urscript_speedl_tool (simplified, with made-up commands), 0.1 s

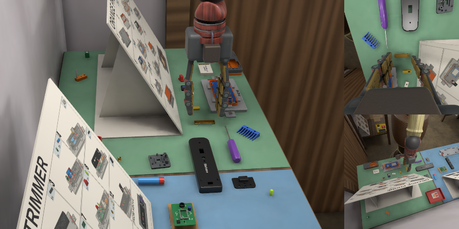R 86 567 943, 1 100 0, -99 1 -11, 54. Base. Camera 1418, 1 53 85, 100 -2 0

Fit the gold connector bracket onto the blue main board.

speedl(in_tool([-0.001, -0.003, -0.002, 0.00, 0.00, 0.00]), a=5)
rq_move(151)
set_base([0.000, 0.000, 0.00])
